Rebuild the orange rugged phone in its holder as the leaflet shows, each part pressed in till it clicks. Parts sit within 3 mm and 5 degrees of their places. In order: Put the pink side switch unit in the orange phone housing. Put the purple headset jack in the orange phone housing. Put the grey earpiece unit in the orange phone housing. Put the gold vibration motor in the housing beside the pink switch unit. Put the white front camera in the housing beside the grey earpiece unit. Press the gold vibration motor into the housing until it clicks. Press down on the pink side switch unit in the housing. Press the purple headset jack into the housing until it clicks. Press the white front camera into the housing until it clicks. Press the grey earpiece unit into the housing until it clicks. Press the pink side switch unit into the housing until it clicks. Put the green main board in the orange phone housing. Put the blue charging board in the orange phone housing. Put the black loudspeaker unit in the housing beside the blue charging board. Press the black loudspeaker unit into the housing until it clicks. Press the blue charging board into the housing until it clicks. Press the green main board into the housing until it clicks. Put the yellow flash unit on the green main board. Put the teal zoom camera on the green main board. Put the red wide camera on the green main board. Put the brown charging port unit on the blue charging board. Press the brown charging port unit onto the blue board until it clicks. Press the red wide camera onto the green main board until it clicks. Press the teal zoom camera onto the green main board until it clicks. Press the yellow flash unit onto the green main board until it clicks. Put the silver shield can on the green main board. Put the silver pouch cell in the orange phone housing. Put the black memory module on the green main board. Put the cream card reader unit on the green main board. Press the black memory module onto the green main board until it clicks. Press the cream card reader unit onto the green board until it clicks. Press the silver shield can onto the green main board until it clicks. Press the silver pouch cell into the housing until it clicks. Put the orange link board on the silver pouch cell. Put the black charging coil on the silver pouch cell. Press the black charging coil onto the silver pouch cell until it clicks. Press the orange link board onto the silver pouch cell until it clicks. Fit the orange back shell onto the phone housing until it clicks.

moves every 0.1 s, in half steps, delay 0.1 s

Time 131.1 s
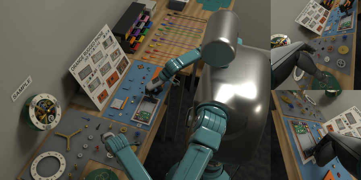C547 R524806518500600500401500484000t521544580i517551625m506543574e605763567 L476777417500600500549500413096t515512623i521394624m504394625e527734337

R487514505i500501500
R500522500
R502526499i500502501
R500524500i500502501
R504530500i499505502
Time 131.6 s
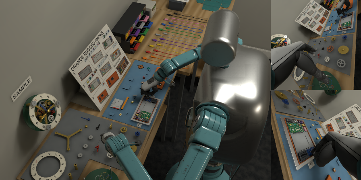C547 R519808520499600500401499484000t521544580i518544623m506543574e603763566 L476777417500600500549500413096t515512623i521394624m504394625e527734337

R506530500i499504501
Ri499505502
R509528501i498509503
Ri498510503
R509526501i498511504
R509510501i498511504
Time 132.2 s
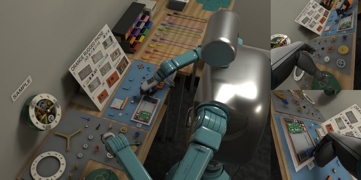C547 R519809519498600499401498484000t521543581i518542622m506543574e603764566 L476777416500600500549500413096t515512623i521394624m504394625e527734337

R508492499i498512504
R501484491
R495480478500496500500i499506502
R490488450500488500500i500498499
R487496425500484500500i501495499
